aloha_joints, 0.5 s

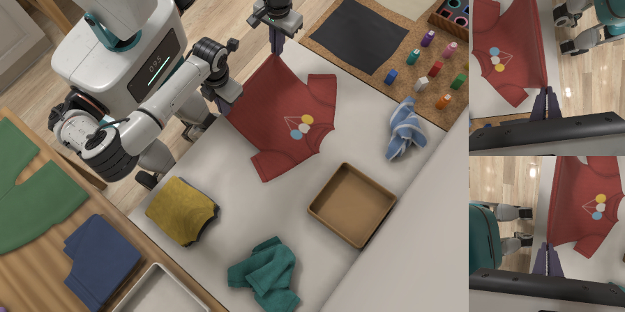R joints 126 10 -98 102 -55 82 6, 331 23 131, -1 0 -100, 99 -14 -1, 4. L joints 134 60 -112 118 -64 95 -42, 363 267 132, 0 0 -100, -99 13 0, 5. Torso joints 218. Base. Camera 692 -330 1065, -26 25 -93, 85 52 -10
[2.335, 1.051, -1.955, 2.064, -1.115, 1.661, -0.741, 0.04, 2.194, 0.172, -1.712, 1.787, -0.967, 1.430, 0.100, 0.03, 0.218, 0.000, 0.000, 0.000]

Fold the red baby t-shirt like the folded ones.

[2.420, 0.932, -1.886, 1.954, -0.973, 1.747, -0.705, 0.05, 2.277, 0.251, -1.639, 1.746, -0.872, 1.570, 0.043, 0.05, 0.219, 0.000, 0.000, 0.000]
